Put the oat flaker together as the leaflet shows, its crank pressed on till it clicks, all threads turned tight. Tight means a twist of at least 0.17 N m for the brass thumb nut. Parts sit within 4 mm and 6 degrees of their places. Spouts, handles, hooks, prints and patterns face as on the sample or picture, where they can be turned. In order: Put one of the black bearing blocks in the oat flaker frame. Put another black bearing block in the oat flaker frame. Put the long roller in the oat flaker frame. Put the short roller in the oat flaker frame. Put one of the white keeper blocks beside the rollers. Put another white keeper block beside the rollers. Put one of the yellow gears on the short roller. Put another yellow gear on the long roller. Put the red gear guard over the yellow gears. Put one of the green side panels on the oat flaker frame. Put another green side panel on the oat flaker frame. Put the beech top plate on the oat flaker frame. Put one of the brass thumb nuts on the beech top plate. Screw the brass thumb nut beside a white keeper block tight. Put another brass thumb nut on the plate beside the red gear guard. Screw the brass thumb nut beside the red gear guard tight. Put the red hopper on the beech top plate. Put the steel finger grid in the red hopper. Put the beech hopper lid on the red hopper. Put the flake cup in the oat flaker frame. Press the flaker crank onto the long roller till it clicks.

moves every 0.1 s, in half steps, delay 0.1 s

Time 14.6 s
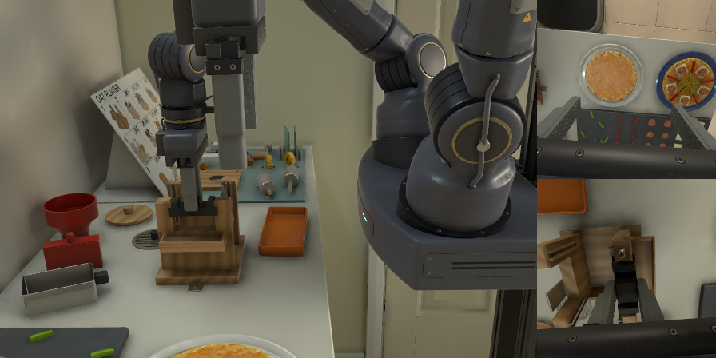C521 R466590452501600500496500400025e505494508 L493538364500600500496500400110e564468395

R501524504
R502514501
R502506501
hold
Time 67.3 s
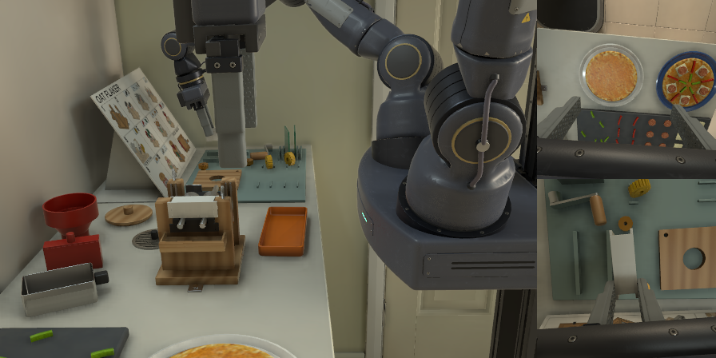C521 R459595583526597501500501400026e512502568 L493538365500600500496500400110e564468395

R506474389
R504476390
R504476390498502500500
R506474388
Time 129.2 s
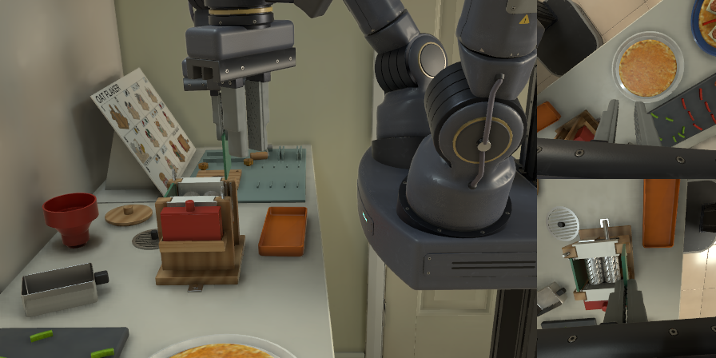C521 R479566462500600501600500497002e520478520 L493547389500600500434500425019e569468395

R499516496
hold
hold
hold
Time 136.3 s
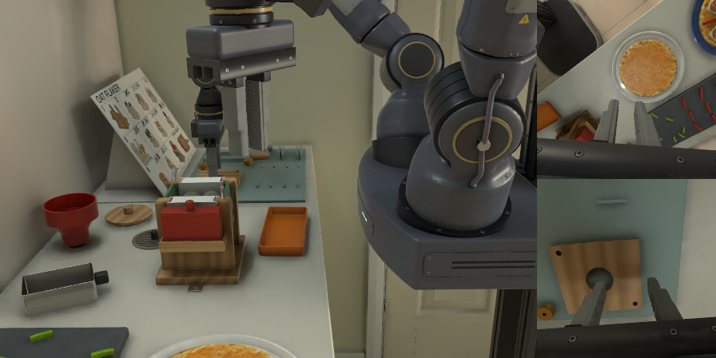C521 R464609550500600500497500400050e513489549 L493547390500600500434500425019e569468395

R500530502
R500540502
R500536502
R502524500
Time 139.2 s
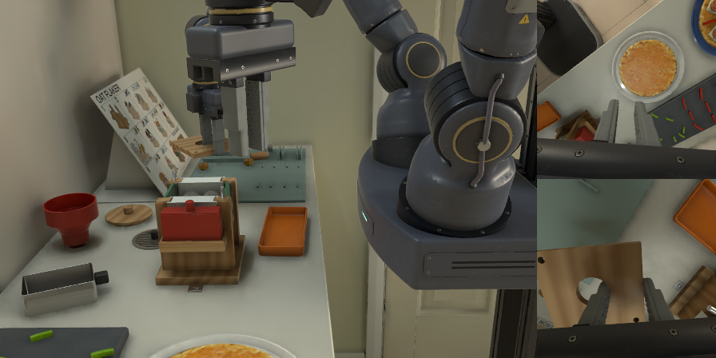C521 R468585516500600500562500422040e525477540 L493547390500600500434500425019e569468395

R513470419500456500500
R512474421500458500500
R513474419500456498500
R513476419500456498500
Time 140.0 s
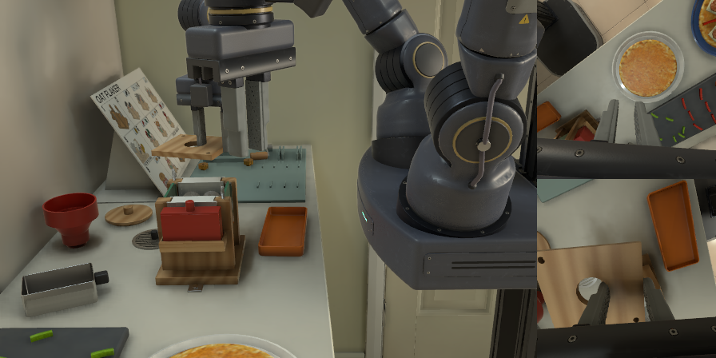C521 R473575482501600500596499473040e521478529 L493547390500600500434500425019e569468395

R513496410500466500500
R514504412498476500500
R511516442498486500500
R506524474
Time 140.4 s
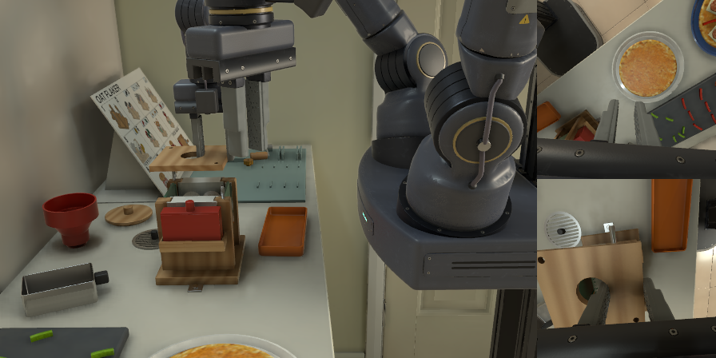C521 R476575464501600500600499495040e517481520 L493547390500600500434500425019e569468395

R503518497
R502506501
hold
hold
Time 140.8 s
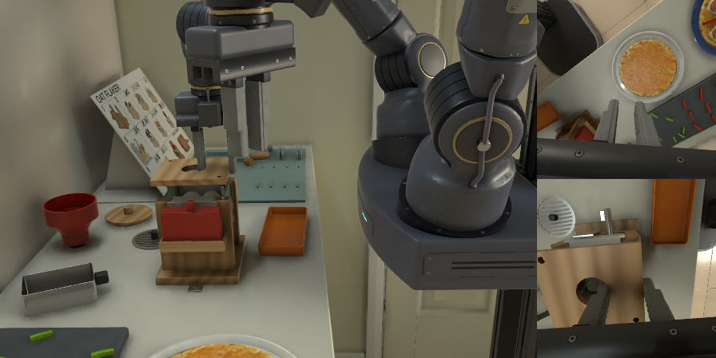C521 R476578462501600500600499496040e516482518 L493547390500600500434500425019e569468395

hold
hold
R503498503
hold
R501498504
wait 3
R507502502500500502500
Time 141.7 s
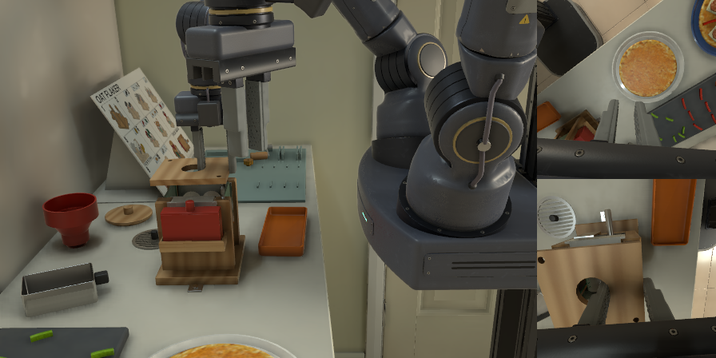C521 R476578463501600500600499496040e516482519 L493547390500600500434500425019e569468395

R509504502
R506508501
R502508501
R502510501
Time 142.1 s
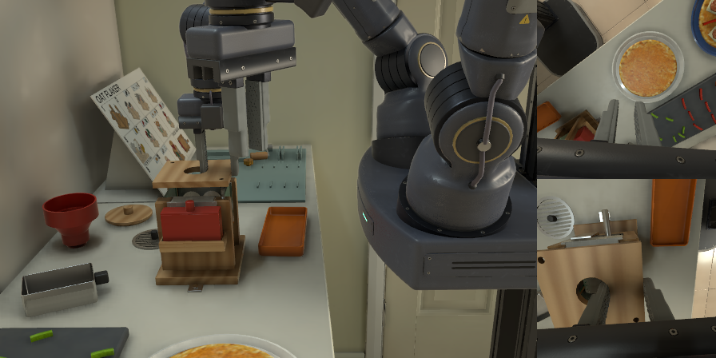C521 R477580463500600500600500496040e516482518 L493547390500600500434500425019e569468395

R502510501
R502512501
R502510501
R502510501
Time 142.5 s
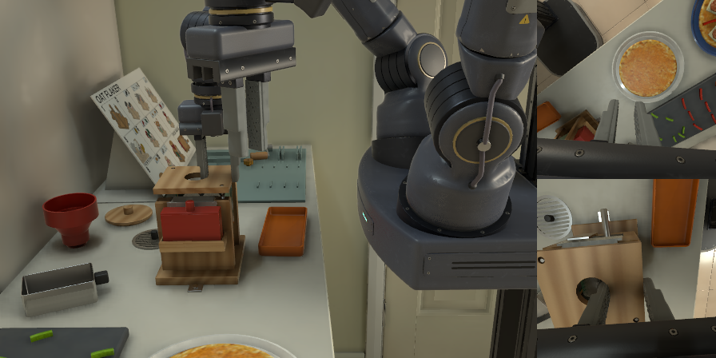C521 R477583463500600500600500496040e515483518 L493547390500600500434500425019e569468395

R502510501
R502510501
R502508501
hold
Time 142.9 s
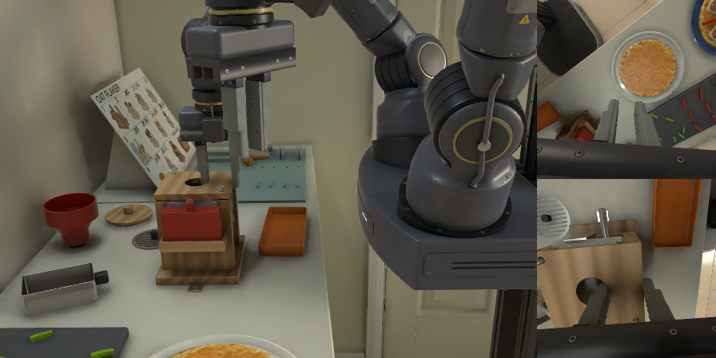C521 R477585463500600500600500496040e514483517 L493547390500600500434500425019e569468395

hold
R502500501500500500510
hold
hold
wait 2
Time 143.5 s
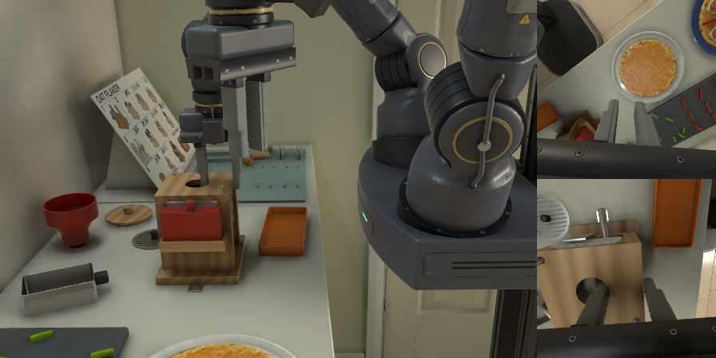C521 R477585463500600500600500496050e514483517 L493547390500600500434500425019e569468395

hold
R500496502
R500486502
R501472504
R497466532
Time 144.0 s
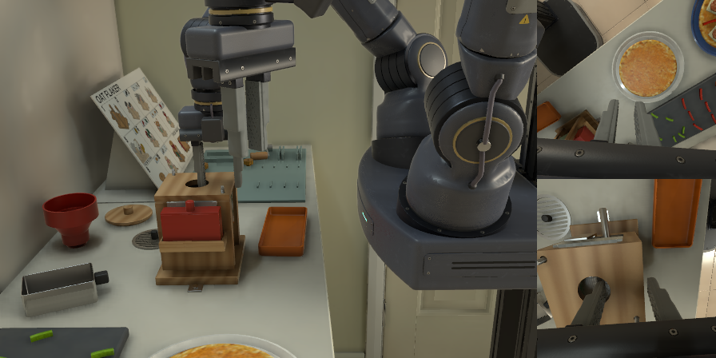C521 R477583463500600500600500496050e515483518 L493547390500600500434500425019e569468395

R490468568500498500489
R483480601500494500500
R479492612500492500500
R479502612500492500500
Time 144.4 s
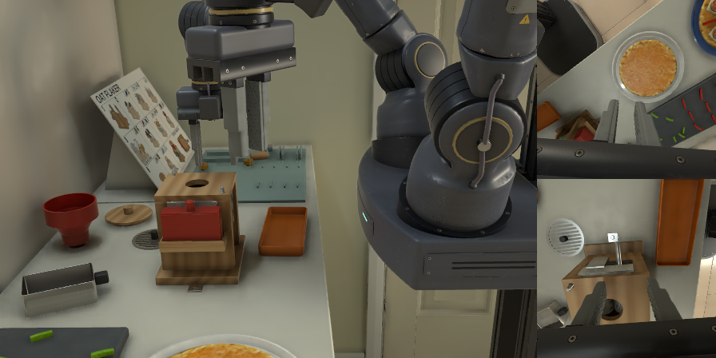C521 R473578480500600500600500500050e519479530 L493547390500600500434500425019e569468395

R480506614502490500500
R481508611502490500500
R480510614500490500500
R479510612500490500500
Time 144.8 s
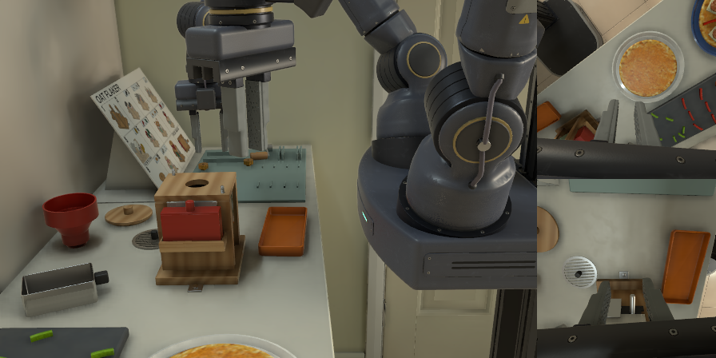C521 R469580503500600500600500507039e522479542 L493547390500600500434500425019e569468395

R480512614500490500500
R479514612500490502500
R480518614502490501500
R479518612502490500500
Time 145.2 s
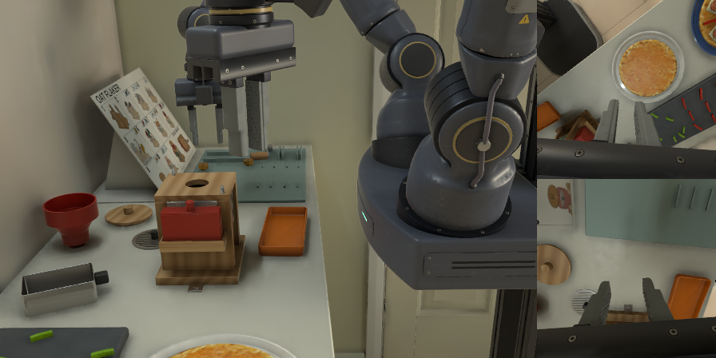C521 R464583527500600500599500514039e524481552 L493547390500600500434500425019e569468395

R479518610500490500500
R479520612500490500500
R480522607500490500500
R481526607500490500500
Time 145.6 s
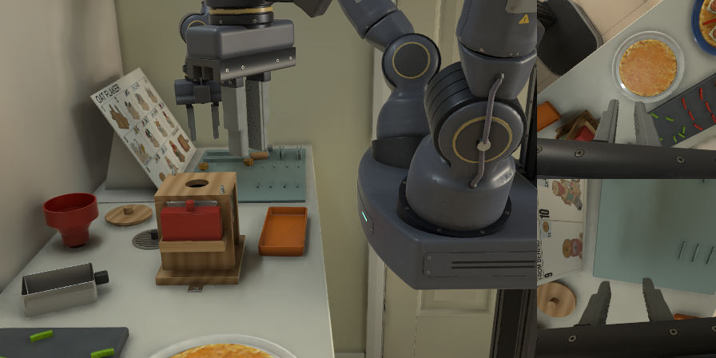C521 R459588549501600500598499521039e523486560 L493547390500600500434500425019e569468395

R481528607500490502500
R480532607502490501500
R480538606502490501500
R483550592500492500500
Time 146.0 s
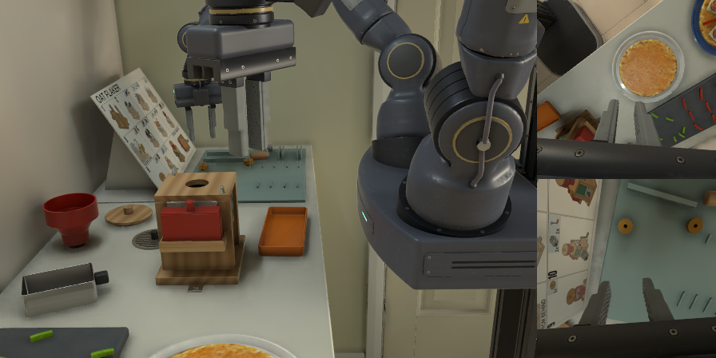C521 R455595572500600501596500528039e521493569 L493547390500600500434500425019e569468395

R486560579
R494556551500498500500
R497544523
R501522504
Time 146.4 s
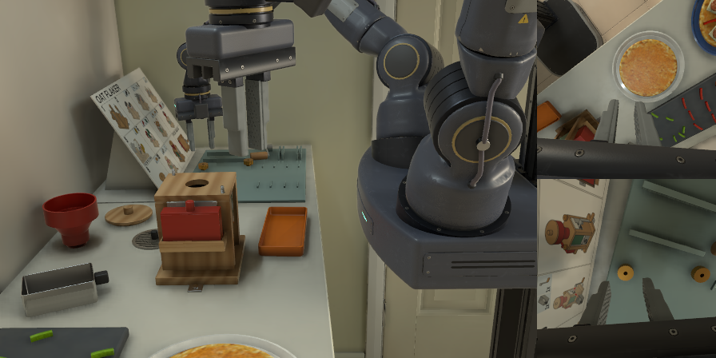C521 R453606583501600500595499531039e516503574 L493547390500600500434500425019e569468395

R501508498
hold
hold
R502498500
hold
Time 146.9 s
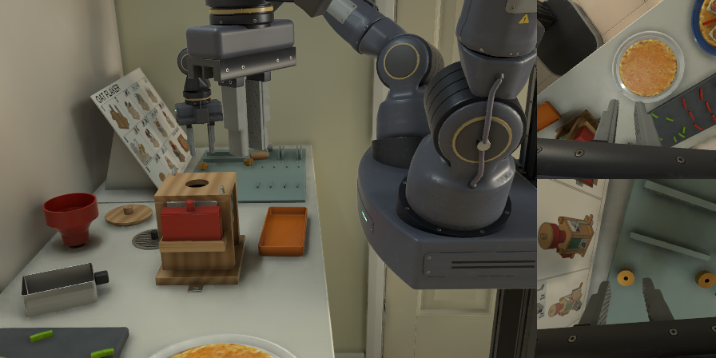C521 R453607583501600500595499530039e516503574 L493547390500600500434500425019e569468395

hold
R501498498
hold
R501498498
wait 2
R502506500
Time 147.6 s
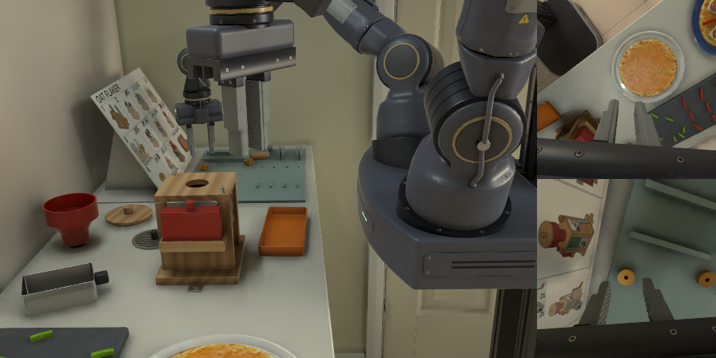C521 R453607583501600500595499530039e516503574 L493547390500600500434500425019e569468395

R502514500500500502500
R502530500
R502540500
R502536500
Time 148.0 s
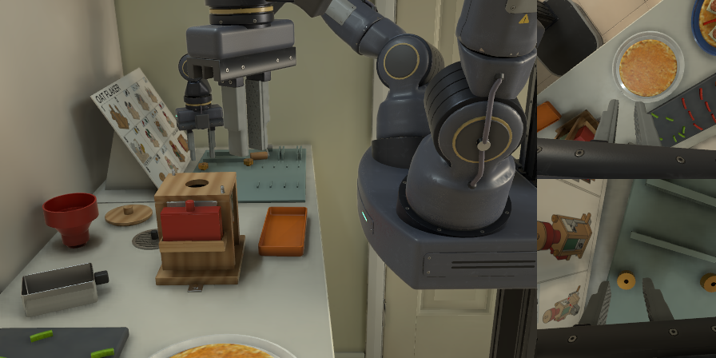C521 R453613583500600500595500530039e514506575 L493547390500600500434500425019e569468395

R502524500
hold
hold
hold
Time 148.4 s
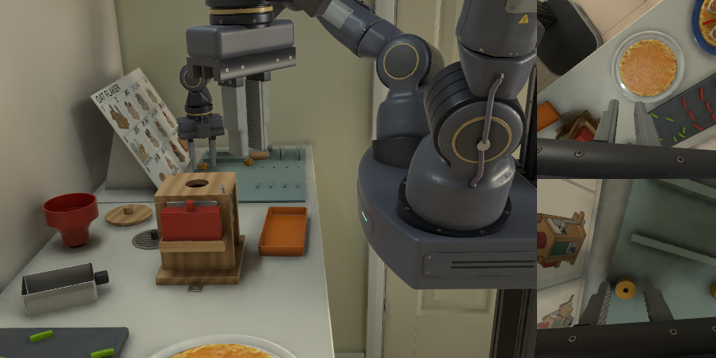C521 R453616583500600500595500530039e513508575 L493547390500600500434500425019e569468395

R501498498500500500482
hold
hold
hold
hold
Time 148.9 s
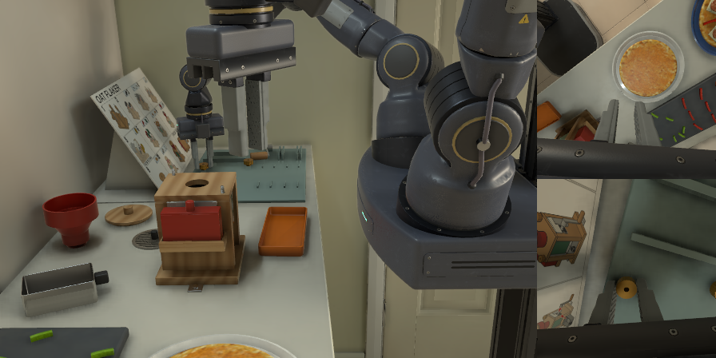C521 R453616583500600500595500530024e513508575 L493547390500600500434500425019e569468395

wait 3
R500484500
R501468496
R500450473500494500500
R502442446500486500500
R499444426500478500500
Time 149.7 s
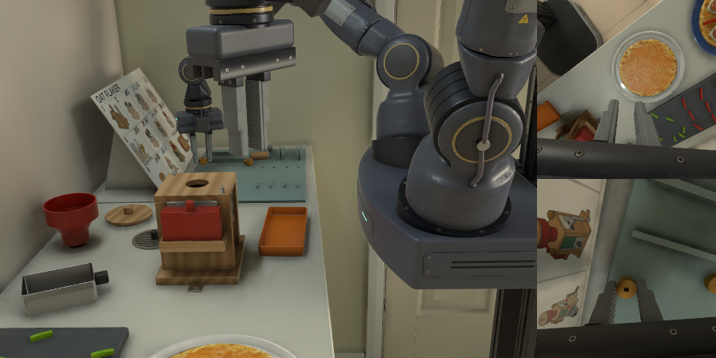C521 R453609579500600500594500533024e515502572 L493547390500600500434500425019e569468395

R499456420500470500500
R499464418500464500500
R499468420500464500500
R501470418500462500500
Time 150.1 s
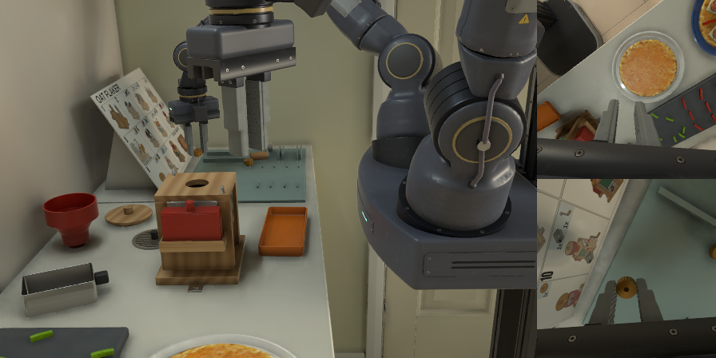C521 R452601563500600501585500553024e516496567 L493547390500600500434500425019e569468395

R501472418500462500500
R499474418500462500500
R498474416500462498500
R499476420500464500500
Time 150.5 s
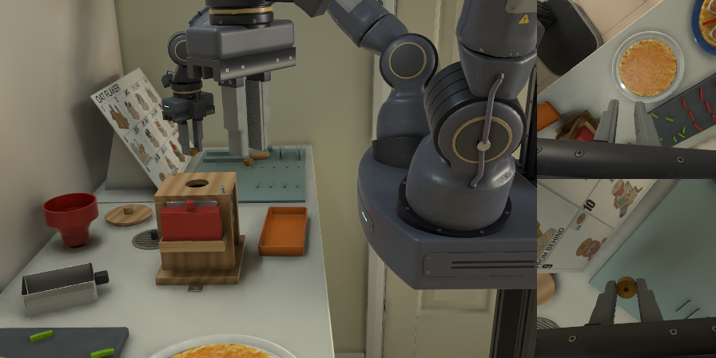C521 R452595546500600501568500574024e515493562 L493547390500600500434500425019e569468395

R501476418498464500500
R501476419498464500500
R499474418500462500500
R499474418500462500500
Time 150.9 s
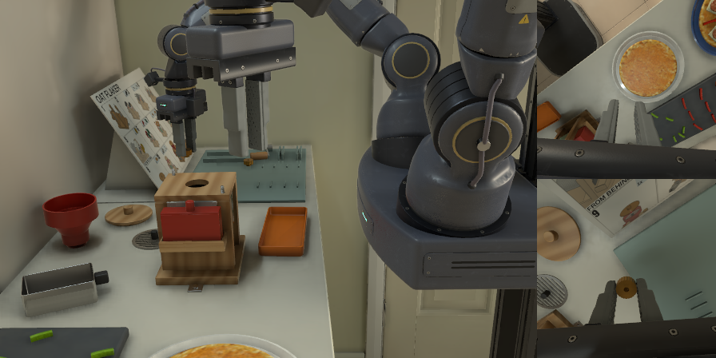C521 R451590529500600500546500589024e513492556 L493547390500600500434500425019e569468395

R499476420500464500500
R501476418500462500500
R503474419500462500500
R501474419500464500500
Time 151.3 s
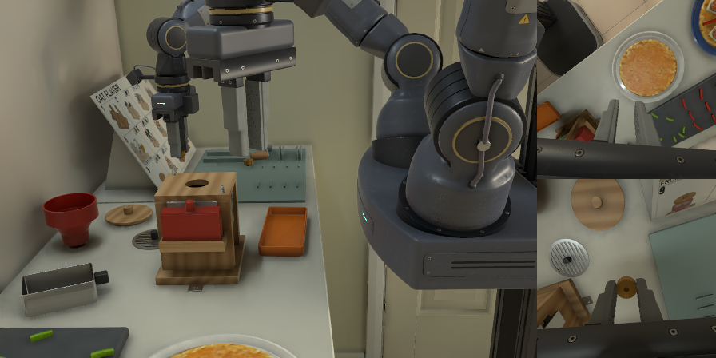C521 R451586512500600501520499598024e510492550 L493547390500600500434500425019e569468395

R501472419500464500500
R503474419498462500500
R504472421498462500500
R505470417500464500500
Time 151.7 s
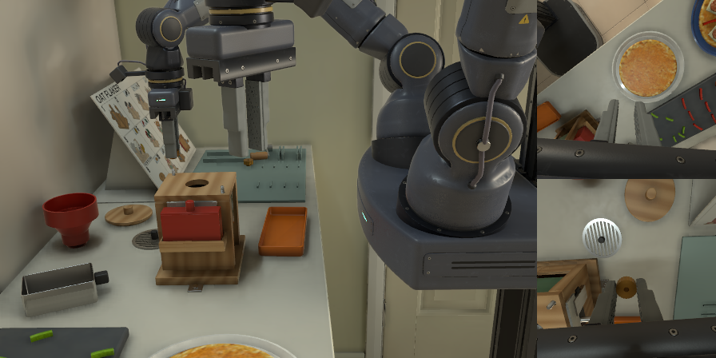C521 R451580495500600500493500600024e506493542 L493547390500600500434500425019e569468395

R509470416500466500500
R519472417500472500500
R526480428500482500500
R522500454500490500500
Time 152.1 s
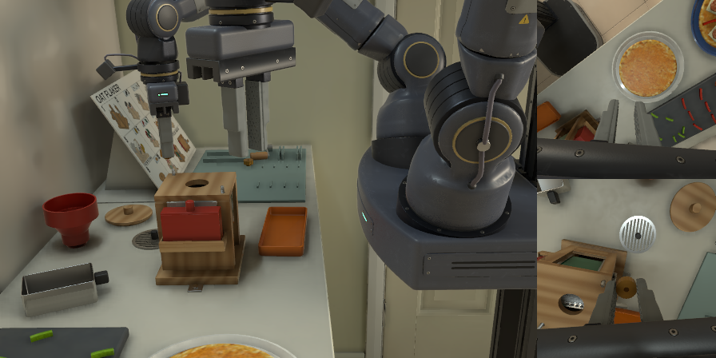C521 R453575478500600500471500596024e504494533 L493547390500600500434500425019e569468394

R511520485
R504518501
hold
hold
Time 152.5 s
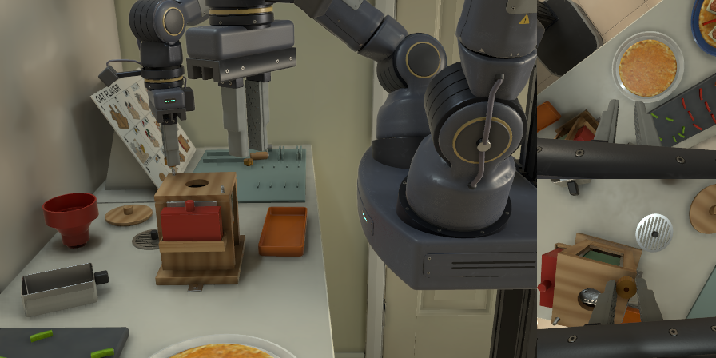C521 R455577474500600500469500595024e503495532 L493547390500600500434500425019e569468395

hold
hold
R501500504
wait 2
R503498503
